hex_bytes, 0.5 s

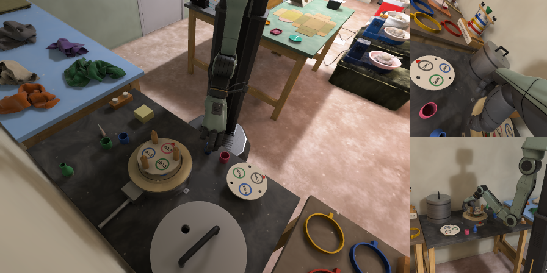R 71 622 494, -15 99 0, -5 -1 -100, 62, tips 19 16 149, 31 97 150, 9 97 150, -13 49 80. Base. Camera 816, 6 78 63, 100 -8 0

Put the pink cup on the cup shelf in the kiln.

BBF687AFF833998932766800800800800800800800800800800800800800800800
